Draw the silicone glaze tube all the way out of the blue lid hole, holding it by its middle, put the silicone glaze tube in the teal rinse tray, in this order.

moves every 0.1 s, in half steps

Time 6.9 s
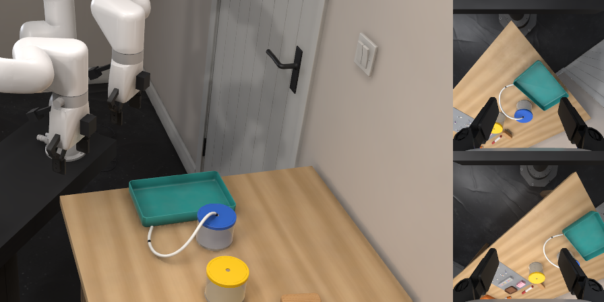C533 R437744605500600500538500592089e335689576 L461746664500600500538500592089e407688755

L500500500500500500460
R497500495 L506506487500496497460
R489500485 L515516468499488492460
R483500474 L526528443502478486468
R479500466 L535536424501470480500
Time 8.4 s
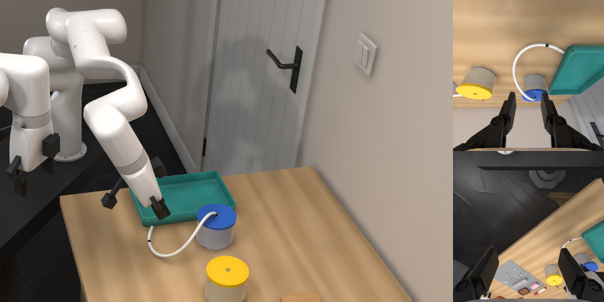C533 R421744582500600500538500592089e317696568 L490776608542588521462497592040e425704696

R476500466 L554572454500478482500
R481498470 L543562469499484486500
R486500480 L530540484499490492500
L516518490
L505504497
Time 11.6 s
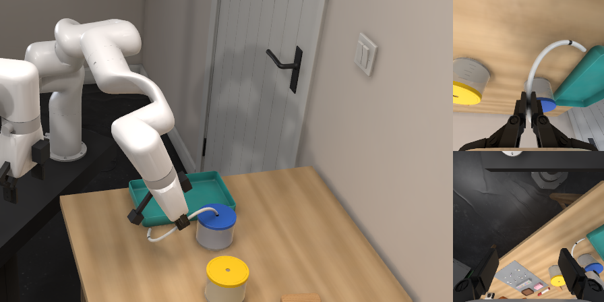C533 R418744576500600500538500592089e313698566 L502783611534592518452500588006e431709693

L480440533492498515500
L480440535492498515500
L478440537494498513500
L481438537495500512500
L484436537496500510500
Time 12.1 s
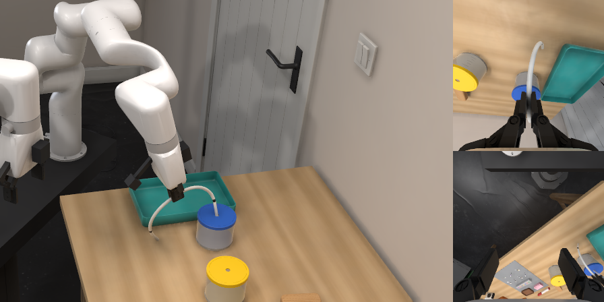C533 R418744576500600500538500592089e313698566 L497768619524596513451501587006e429700703

L488434532496500507500
L492440525
L496454517
L499474510
hold
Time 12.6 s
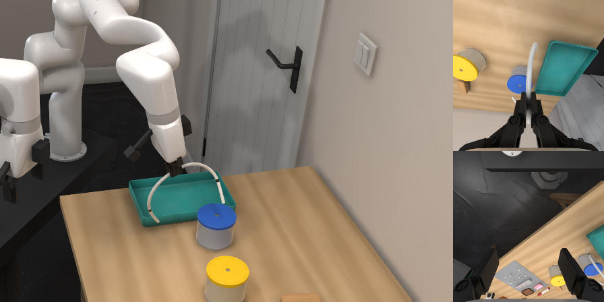C533 R418744576500600500538500592089e313698566 L495756624521597511452501587006e427696709

hold
L500500500
hold
hold
hold
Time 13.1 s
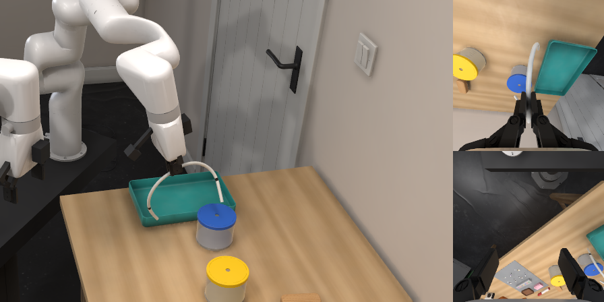C533 R418744576500600500538500592089e313698566 L495756625521597511451500587006e427696709

hold
hold
hold
hold
hold
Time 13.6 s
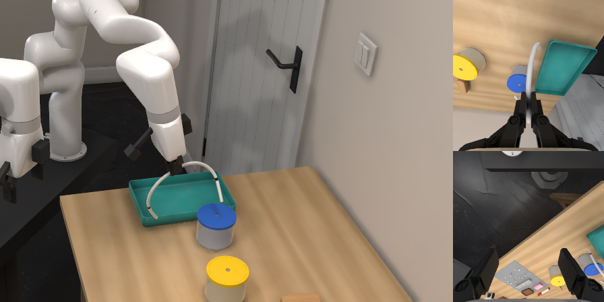C533 R418744576500600500538500592089e313698566 L495756625521597511451500587006e427696709

hold
hold
hold
hold
hold
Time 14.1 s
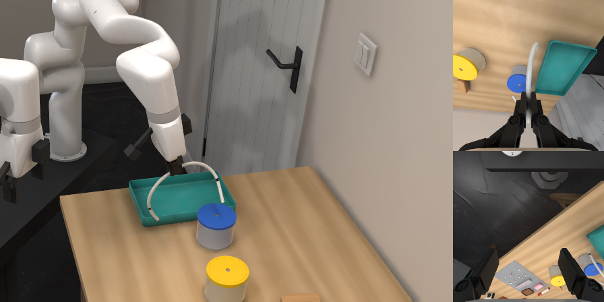C533 R418744576500600500538500592089e313698566 L495756625521597511451500587006e427696709

hold
hold
L498500517500496500500
L494500537500492500500
L491500562500490500500
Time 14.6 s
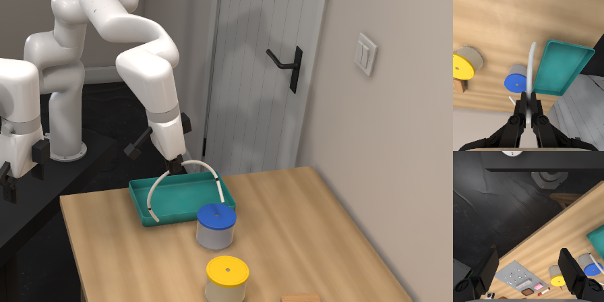C533 R418744576500600500538500592089e313698566 L495756628520597512449500586006e426695711

L488498575500488500500
L485502593502482501500
L484502606500476500500
L485504612500472500500
L482506606500470500500
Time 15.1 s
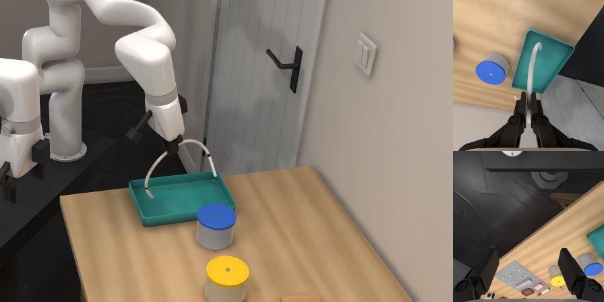C533 R418744576500600500538500592089e313698566 L491756650519597514436501577006e418689728

L483510589502472501500
L488518572502476501500
L493536544502486501500
L497550521
L499562504
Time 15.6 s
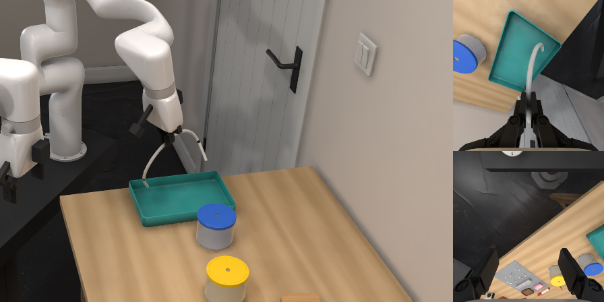C533 R418744576500600500538500592089e313698566 L489762665515597518425500566006e413687737

L501566498
L505566497496502502500
L511564496495506503500
L520562499491512508500
L524560497488518511500
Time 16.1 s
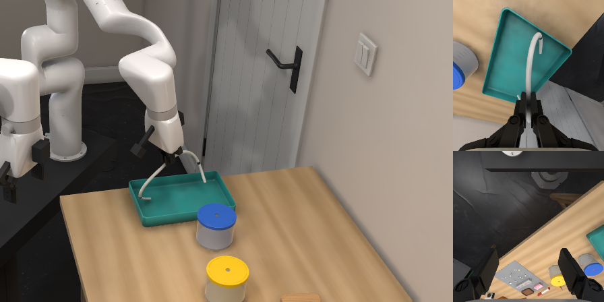C533 R418744576500600500538500592089e313698566 L491778664513598515427499569006e416688733

L533558492487520512500
L537558488488522514500
L543556482488522514500
L544556483488522514500
L543556484488518514500
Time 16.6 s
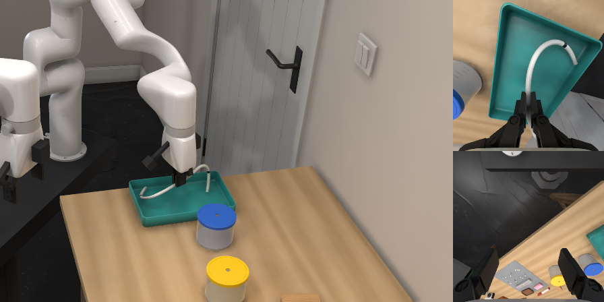C533 R418744576500600500538500592089e313698566 L500792661503600504441499580006e424690725

L536552483488518514500
L530552484489516512500
L529550485489514512500e537524461
L523544488494512510500
L521532492493510508500
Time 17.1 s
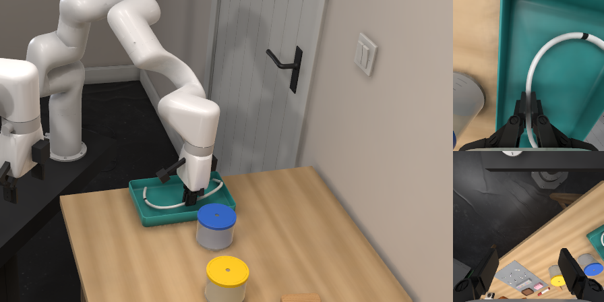C533 R418744576500600500538500592089e313698566 L507804658493600496451499587006e434696715

L511518494
hold
hold
hold
hold
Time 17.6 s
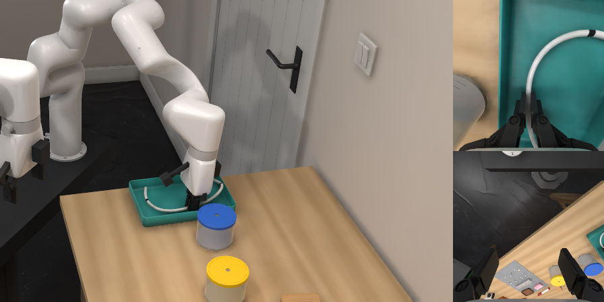C533 R418744576500600500538500592089e313698566 L508807657491599495454500589006e436697714

hold
L500500500500500500523
hold
hold
hold
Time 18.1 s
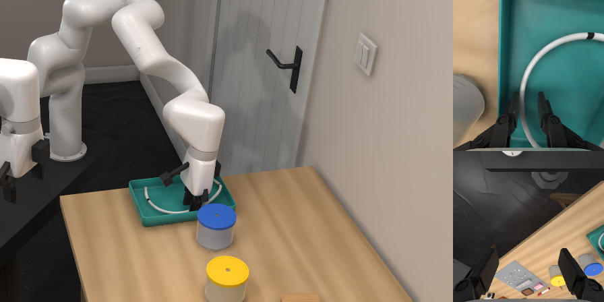C533 R418744576500600500538500592089e313698566 L508807657491599495454500589030e436697714

L500496500
L500482500
L500460500
L500436500
L502420501
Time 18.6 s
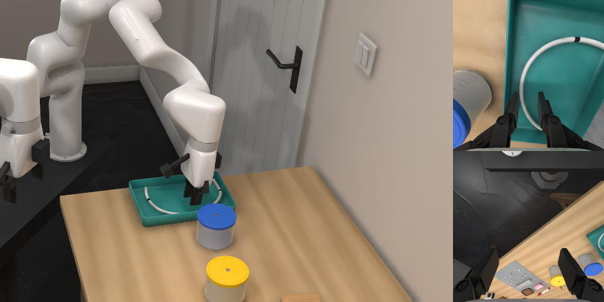C533 R418744576500600500538500592089e313698566 L508798657491599495454501589030e434696716

L500408500
L501402498
L500410500
L500426500
L500456500
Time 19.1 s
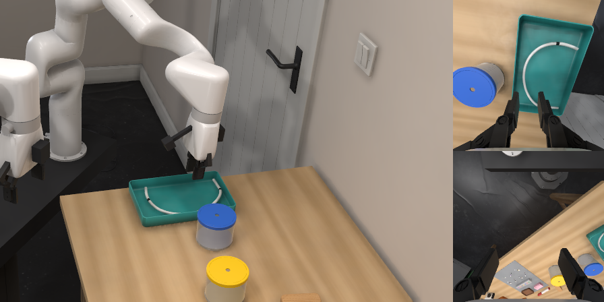C533 R418744576500600500538500592089e313698566 L508778657491599494454501589030e430692722

L500480500
hold
hold
hold
hold
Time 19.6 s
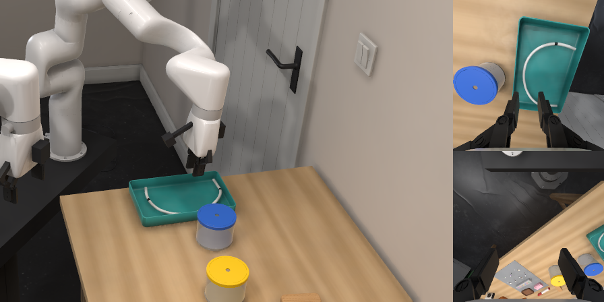C533 R418744576500600500538500592089e313698566 L508776657491599495454500589030e429692722

hold
hold
hold
hold
hold
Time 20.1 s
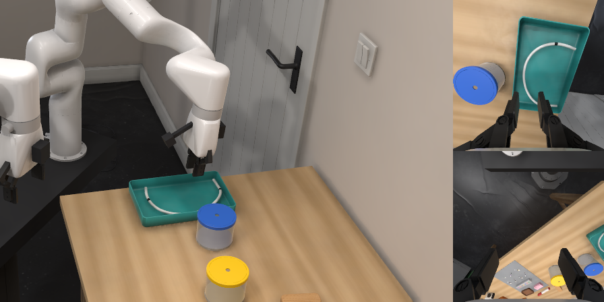C533 R418744576500600500538500592089e313698566 L508777657491599495454500589030e429692722

done
